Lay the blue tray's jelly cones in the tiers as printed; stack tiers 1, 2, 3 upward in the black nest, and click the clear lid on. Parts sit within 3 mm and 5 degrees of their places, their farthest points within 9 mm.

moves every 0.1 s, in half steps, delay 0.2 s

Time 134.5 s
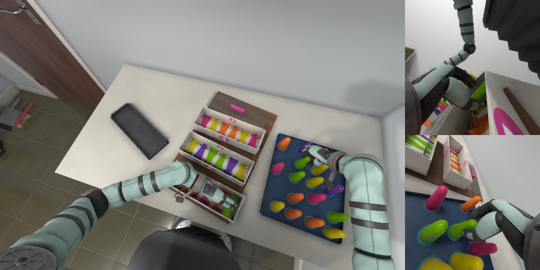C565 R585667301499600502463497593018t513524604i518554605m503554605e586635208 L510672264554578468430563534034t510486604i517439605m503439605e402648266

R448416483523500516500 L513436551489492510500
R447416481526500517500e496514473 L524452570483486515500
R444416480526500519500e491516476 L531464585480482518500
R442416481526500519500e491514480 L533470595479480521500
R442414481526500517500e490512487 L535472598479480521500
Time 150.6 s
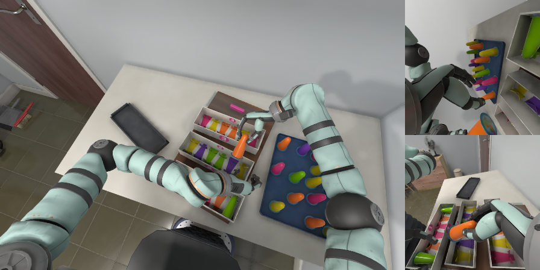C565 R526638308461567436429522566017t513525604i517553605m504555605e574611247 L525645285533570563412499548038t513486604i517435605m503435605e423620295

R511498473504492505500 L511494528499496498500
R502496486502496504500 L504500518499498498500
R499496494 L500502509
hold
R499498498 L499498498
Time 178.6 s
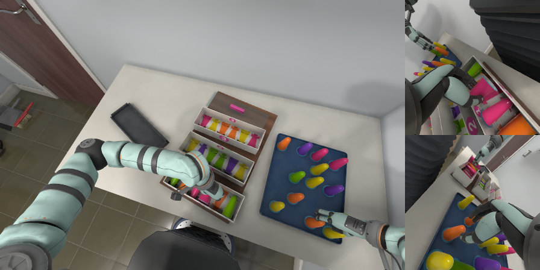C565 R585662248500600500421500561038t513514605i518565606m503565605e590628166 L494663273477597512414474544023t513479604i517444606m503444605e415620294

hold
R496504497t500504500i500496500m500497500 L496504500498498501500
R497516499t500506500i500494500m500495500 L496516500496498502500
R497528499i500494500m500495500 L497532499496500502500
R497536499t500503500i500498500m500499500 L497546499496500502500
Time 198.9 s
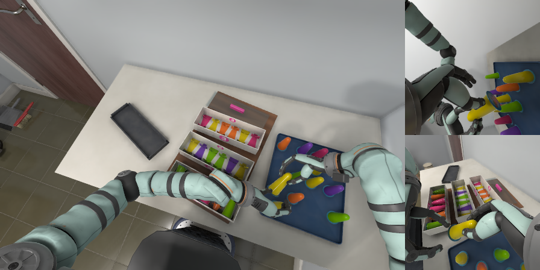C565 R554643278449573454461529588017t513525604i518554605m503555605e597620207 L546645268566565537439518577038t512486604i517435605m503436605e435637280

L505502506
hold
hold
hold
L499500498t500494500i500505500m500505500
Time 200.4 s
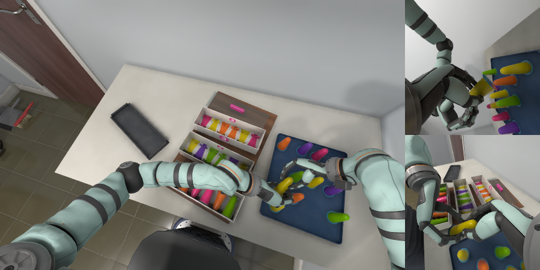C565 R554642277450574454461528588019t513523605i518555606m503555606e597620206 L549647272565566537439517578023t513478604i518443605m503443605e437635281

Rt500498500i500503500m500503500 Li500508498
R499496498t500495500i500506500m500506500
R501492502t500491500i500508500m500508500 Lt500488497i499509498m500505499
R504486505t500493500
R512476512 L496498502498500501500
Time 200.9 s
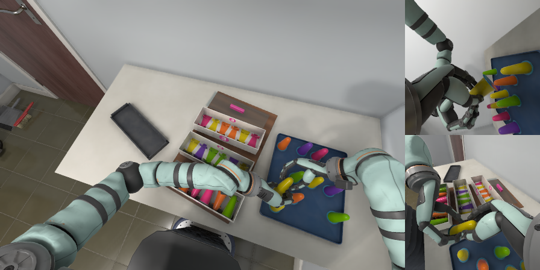C565 R554642277450574454461528588030t513518605i518561606m503561606e597620206 L549647272565566536439517578022t513478604i518444605m504444605e437635281

R519468518502500499500 L493498503496500500500
R518470516505498496500 L487502510489500501500
R515478508507498492500 L479508516479498503500
R508496494514496487500 L473512523471498505500
R500514482519492484500 L469514528468498506500t501489497i500507498m500504499
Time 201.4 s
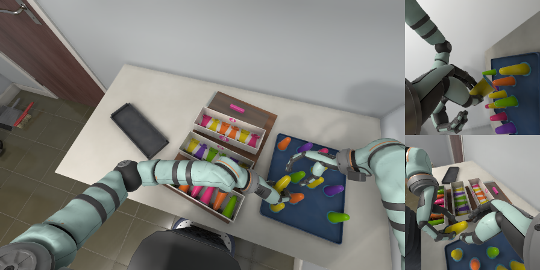C565 R559636281453576456461526588038t513514605i518564606m503565606e598615209 L547648274564570531439523576021t512478604i517444605m504445605e434635282

R494528472520492482500 L466514531465498505500
R489536468522492481500 L466516531464498504500m500503499
R487538468524492480500e486542456 L466518531462498504500
R487538468523492478500e481546456 L465518534463498506500
R488538466523490478500 L465518534463498506500
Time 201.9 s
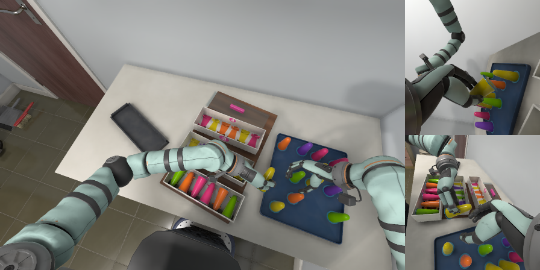C565 R559645274470591470458515589038t513514605i518564606m503565606e597622199 L538654282560580506436544563022t512478604i517444605m503444605e426634285

R488540466524490480500 L466518531463498506500
R487540467522492481500 L466518531463498506500
R488538466521492479500 L466518531463498506500
R490534469520492482500 L469516528467498504500
R491530476517492485500 L475514523473498504500
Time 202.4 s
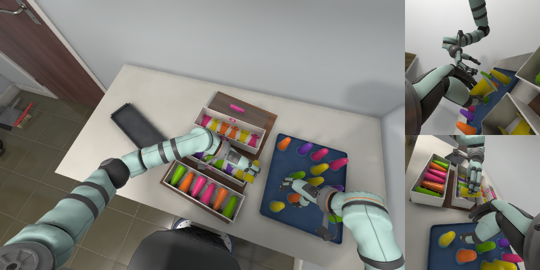C565 R557657266491599490453505588038t513514605i518564606m503565606e590634183 L529660290555580478432559544022t512478604i517444605m503444605e423636284

R492520482512494488500e470526470 L483508517484498503500
R495510489507498492500 L489504510490498502500
R497504495
hold
hold
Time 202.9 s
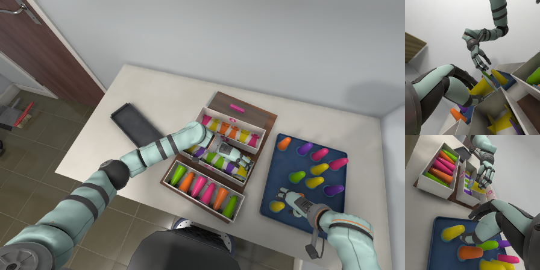C565 R556662262500600500449500586038t513514605i518564606m503565606e583639175 L525663294554578467430563533022t512478604i517444605m503444605e423636283

L497496499
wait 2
R496506497t500504500i500496500m500497500 L497504499500502500500
R496516497t500506500i500494500m500494500 L497516499498502501500
R497528499t500506500 L497532499
R497536499i500497499m500499499 L497546499
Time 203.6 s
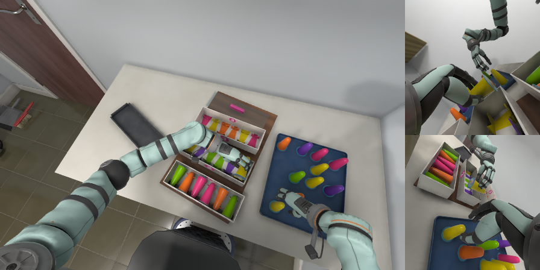C565 R556664262500600500449500586035t513516605i518563606m503563606e582640175 L525664294553578467430563533022t512478604i517444605m503444605e424636283

R497534499t500508499i499495499m500498499 L497550499498502501500
R497524499t500501500i500499500m500499500 L497546499
R499512498 L497532499
R499504498t500497500 L497518499
Ri500501500 L498506501
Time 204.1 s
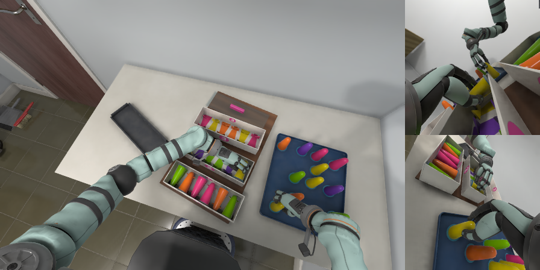C565 R556672262500600500449500586022t513523604i518557605m503559605e579643173 L525676294553577464430563533022t512478604i517444605m503444605e430639279

L498500501
hold
Lt502488497i500508498m500504499
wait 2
Lt499508500i500496500m500496500
Lt498509500i499497499m500497499
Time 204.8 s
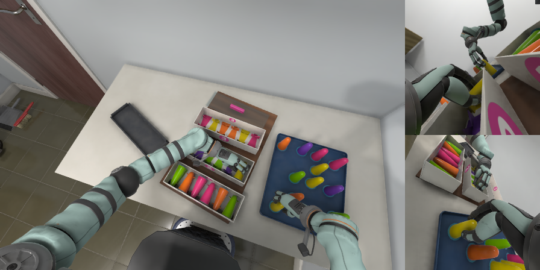C565 R556673262500600500449500586026t513520604i518558605m503559605e578643173 L525678295553577465430563533022t513478604i518444605m503444606e431639279

Lt498510500m500497499
Lt499507500i499497500m500498500
Lt500502500i500499501
Lt500499500m500500501
Lt500498500
Lt500498500
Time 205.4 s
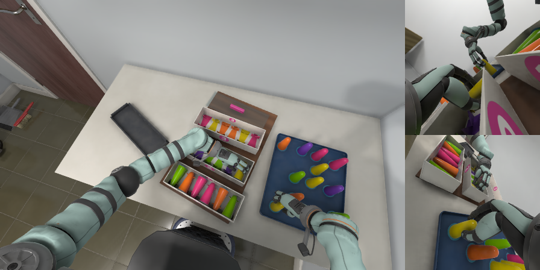C565 R556673262500600500449500586026t513520604i518558605m503559605e578643173 L525678295553577465430563533033t511486604i517440606m503440606e431639279

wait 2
R497498499t500505500i500495500m500495500
R497500499
Ri500495500m500495500
Rt500499500i500499500
Rt500504499i500497499
Rt501509498i500494498m501498499
Rt501513496i499492497m501497498
Ri499493498
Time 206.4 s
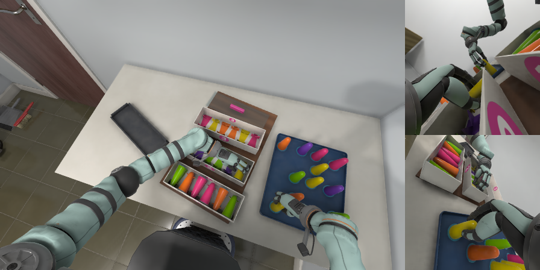C565 R556673262500600500449500586018t513524604i518553605m504554605e578643173 L525678295553577465430563533033t511486604i517440606m503441606e431639279

Rt502512497
Rt502511497i500494499m500496499
Ri500494498
hold
Rt501511497
hold
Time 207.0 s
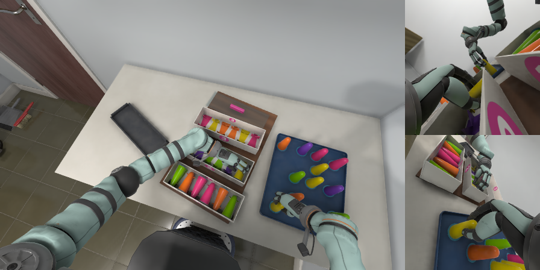C565 R556673262500600500449500586017t513524604i518554605m504554605e578643173 L525678295553577465430563533033t511486604i517440606m503441606e431639279

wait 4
R497490499e497502504 L494490501
R497480499e502498504 L488478503
R496462502504500503500e511492506 L484458508
R495444504507500506500e519488507 L483440510
R495430509513500509500e519486509 L487428510497496504500
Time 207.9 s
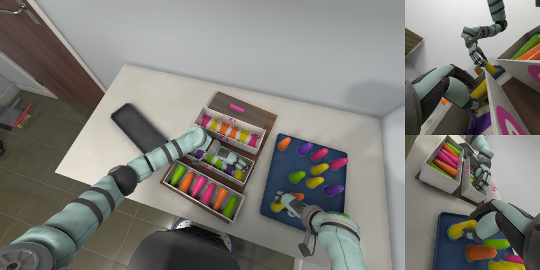C565 R556669263499600501449499586017t513524604i518554605m504554605e579643173 L523674296552578465430563533033t511486604i517440606m503441606e428638280

R495420513518500514500e517486508 L497424512494494507500
R494416516521500517500e511490510 L508436516489490510500
R493416519522500518500e508494512 L516450521486486513500
R494416520523500520500e505498515 L523462525484482518500
R492416521523498520500e504500518 L526468528482480522500
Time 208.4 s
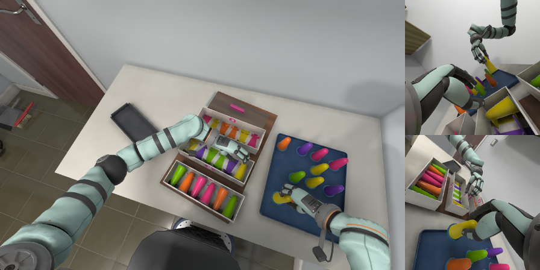C565 R554648267486598517451478584017t513524604i518554605m504554605e583639175 L524657300549579463422559523033t511486604i517440606m503441606e423631287

R491416519525498519500e501502522 L526472528479480521500
R491416519525500519500e500504524 L526472528479478521500
R491416519523500520500e500506529 L525472530480478523500
R491416519523500520500e498506534 L525472530482480522500
R493420519524500518500 L523474527482480522500
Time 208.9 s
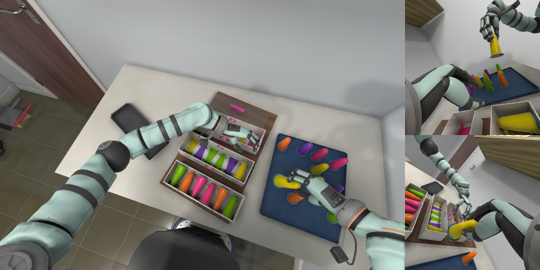C565 R552625274468587537457452576017t513524604i518554605m504554605e584639181 L531650308539581456409542496033t511486604i517440606m503441606e429620294

R493428519521500517500 L521476526482480519500
R493442514518500514500 L516480519487486515500
R494460507511500510500 L510486511493490510500
R495476503507500506500 L504490505496494506500
L501494502
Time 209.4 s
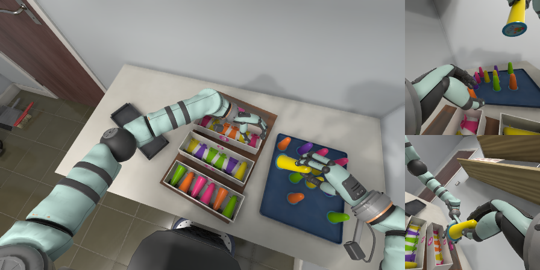C565 R551608279457574551465434567017t513524604i518554605m504554605e584640189 L537645315533580450406525478033t511486604i517440606m503441606e436611297

R496494500
hold
hold
hold
R495506504502504499500 L499486494496500502500t502500500i501495499m500495499
R493516512505508497500e471526509 L504474489494500505500
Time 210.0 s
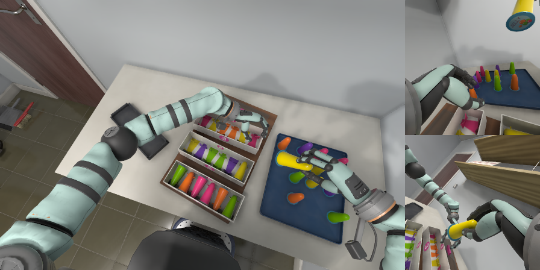C565 R550606279456573552466433566017t513524604i518554605m504554605e584640189 L537645315533580450406524477033t511486604i517440606m503441606e437610297

R488534526511514495500e448544511 L510454484490498511500t501500500i500496500
R483550539514520491500e425554511 L516434477484498514500m500498500
R479558545514522491500e408558510 L519428469481498516500
R481558544514522493500 L518438463482498517500
R485546534512518492500 L517462461484500514500
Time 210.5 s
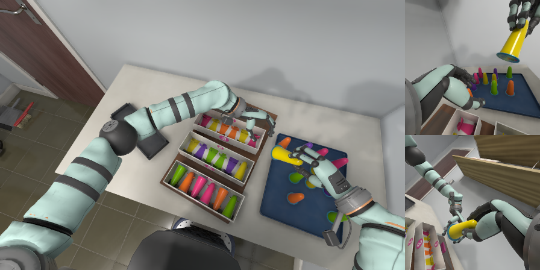C565 R548616287466570563471429564017t513524604i518554605m504554605e568652191 L540634311526577442404513474038t513486604i518435605m503436605e441600300

R489528523508512494500 L514486465491500509500
R494514511 L508498474
R496504502502502499500 L502504481498500501500
R497498499 L499504489
hold
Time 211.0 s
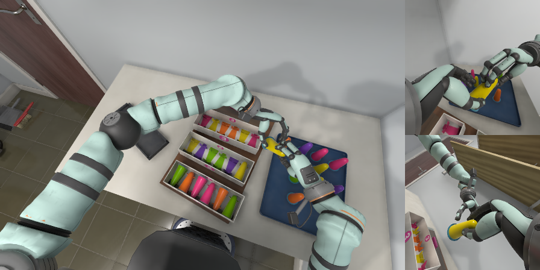C565 R546625294476566571475425561017t513524604i518554605m504554605e556657192 L544628302520573435404501472038t513486604i517435605m503435605e444596299

hold
hold
L497498495t500495500i500505500m500504500e503494501
L498500492
Lt500495500i500506500m500505500
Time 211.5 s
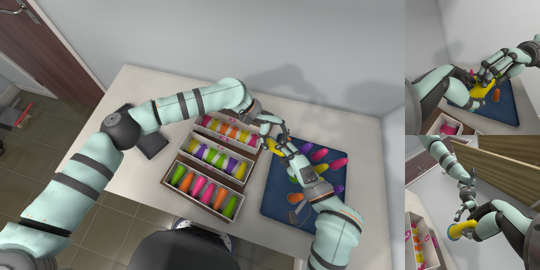C565 R546625294477566572475425561017t513524604i518554605m504554605e556657192 L544628301520573435404501472037t513485604i517436606m503436605e444596299

Lt500496500i500506500m500504500
Lt500496500m500504500
Lt500499500m500504500
Rt501508498i500495499m500497499 Lt500497499i500503499m500501500
Rt500503500i500498500m500499500 Lt501492498i500506498m500501499
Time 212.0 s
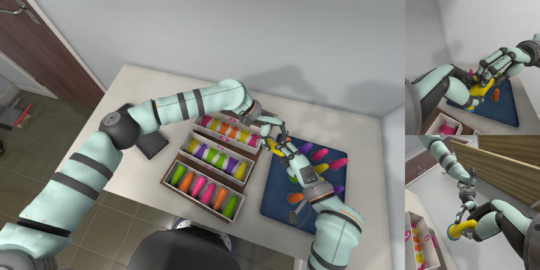C565 R546625294477566572475425561017t513524604i518554605m504554605e556657192 L544629301520573435404501472026t513481605i517443606m503442605e444596300

R499494498t500499500i500501500m500501500 L498494496t501487497i500508498m500502499
Rt500499500i500501500m500501500 Lt501488497
Rt500498500i500502500m500502500 Li500508498m500504499
Rt500498500i500503500m500503500 L497496499i500509498
Rt500494500i500506500m500507500
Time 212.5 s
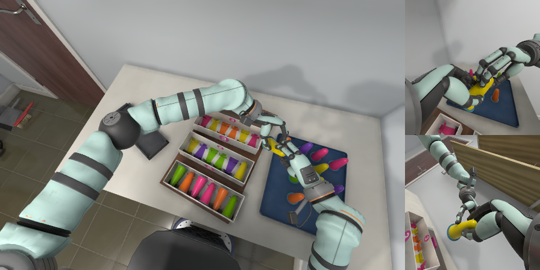C565 R546625294477566572475425561021t513522604i518556605m503556606e556657192 L544628301520573435404501472024t513479604i518443605m503442605e444595300

R497494495t500493500i500508500m500508500
R501488488
R506482480t499496500 L495498498
R511480477497500499500i499501500 L489500501503504501500
R519490484492500497500e525490502 L478506506509510505500
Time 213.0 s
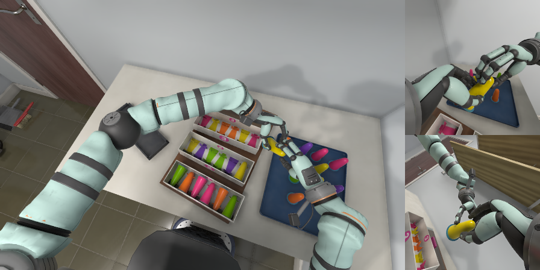C565 R547623292477566572475425561036t513515604i518564605m503564606e558656190 L544628301520573435404501472024t513479604i518444606m503442605e444595300

R528504498488500497500 L467514509512514507500
R532516512482502495500 L453520513516520510500
R535526519481502493500 L446524516519524513500
R538532524480502494500 L442526518520526515500
R539534526477502493500 L440526517522526514500
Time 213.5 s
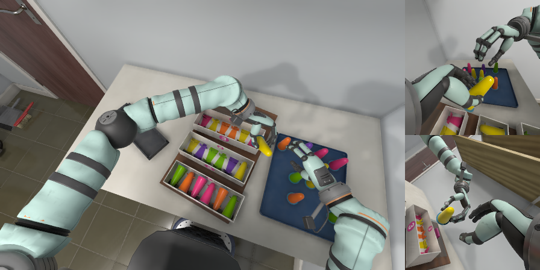C565 R555626292480575563473434570038t513514604i517564605m503564606e566652192 L534634304504582442401496487024t513479604i518444606m503442605e441595301

R539534526479502492500 L439526515522528514500
R537534527479502492500 L437526516523528516500
R537534527479502492500e524480533 L438526518523528516500
R539532526479502492500e521480535 L440528517522528514500
R539534526479502492500e521476536 L439530515520526515500
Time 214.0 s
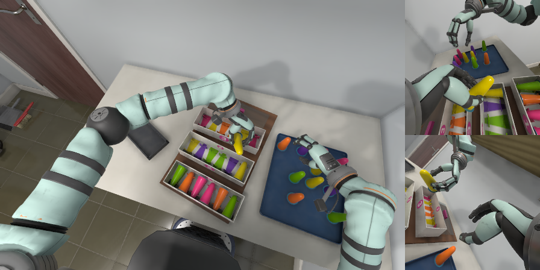C565 R567638300485588546470452583038t513514604i517564605m503564606e575646199 L517643310480591463402482511023t513479604i518444606m503442605e436594302

R539534526479502492500e520474537 L439528515520526515500
R539534526477502493500e517474541 L439528515523528516500
R537534527477502493500 L439528515523528516500
R537534527479502492500 L439528515522526514500e480494505
R540534528479502492500 L439530515522526514500
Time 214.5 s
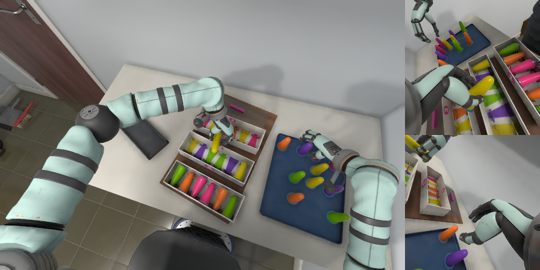C565 R578649307491596526469473591038t513514604i517564605m503564606e580640209 L500652316461591490411465530023t513479604i518444606m503442605e430593303

R539534526479502492500 L439530515522528514500
R537534527481502491500 L439530515520528515500
R533530524481502493500 L444526513518524514500
R527524520484502494500 L454520510517520512500
R519516513489500494500 L466514507512514507500
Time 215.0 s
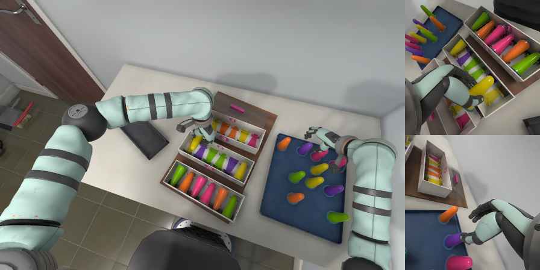C565 R590659314497600506469493595038t513514604i517564605m503564606e582632221 L484660322450585519426447542023t513479604i518444606m503442605e422593304

R510506507494500496500 L479508503506508504500
R503500501 L489502501504502503500
R500498500
R499498498
hold
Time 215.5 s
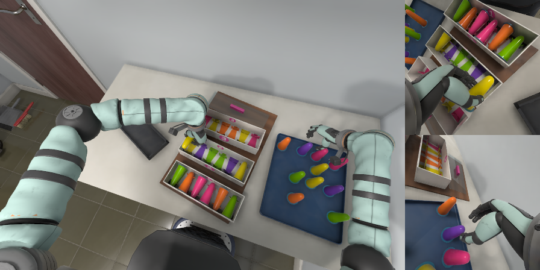C565 R593662316500600500469500595038t513514604i517564605m503564606e581629226 L478663323448581528431441543023t513479604i518444606m503442605e419594304

hold
R499504498t500503500i500497500m500496500 L499504498500502500500
R499516498t500505500i500495500m500494500 L499514498
R496528497t500505500i500495500 L499532498
R496536497t500501500i500499500m500499500 L499548498502500499500
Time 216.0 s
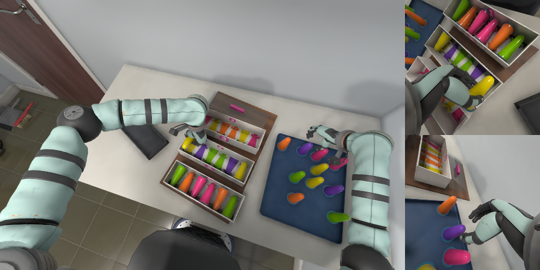C565 R593664316500600500469500595033t513516604i517562605m503561606e581629226 L479665323448581528432441544023t513479604i518444606m503442605e420595304

R498532496t500505499i500497499m500498499 L498552496
R499522498t500501500i500499500m500499500 L498546496
R497512499t500502500i500498500m500498500 L498534496
R497502499t500505499i500496499m500497499 L499520498
Rt500501500i501500500m500500499 L499508498
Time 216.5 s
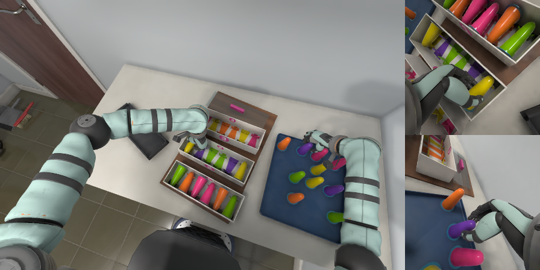C565 R593673316500600500469500595026t513520604i517558605m503558606e579632226 L479678323448581528432441543023t513479604i518444606m503442605e422603302

Ri500501500m500501500
Rt500498501
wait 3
Lt499504500i500497500m500496500
Lt499507500m500497499
Lt499509500i499497500m500497499
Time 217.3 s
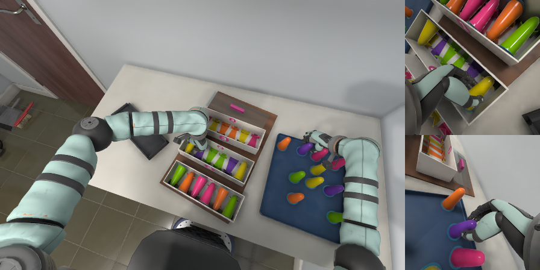C565 R593673316500600500469500595025t513520605i517558605m503558605e579632226 L479679323448581529432441543025t513481604i518445605m503443605e422604302

L499498498t499506500i499497500m500496500
Lt500501500i500496500m500497501
L497498499t500498500
Lm500500501
Li500499500
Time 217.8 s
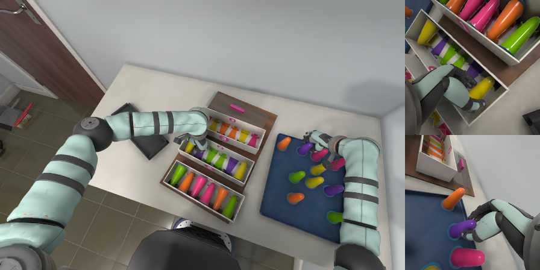C565 R593673316500600500469500595025t513520605i517558605m503558605e579632226 L479679323449581529432441543036t512486604i518439605m503437605e422604301

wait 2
R496498497t500506500i500496500m500495500
hold
R499498498t500506500m500495500
Rt500502499i501500500m500499500
Rt500507498i500497499m500498499
Rt501511496i500494498m500497498
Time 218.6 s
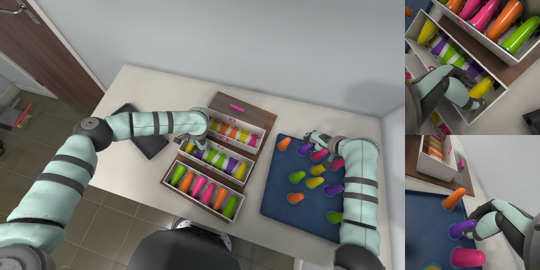C565 R593673316500600500469500595019t513524605i517556605m503555606e579632226 L479679323448581529432441543035t512486604i518438605m503438605e422604301

Rt501513496i499493498m500496498
hold
Rt502512497
hold
Rt501511497
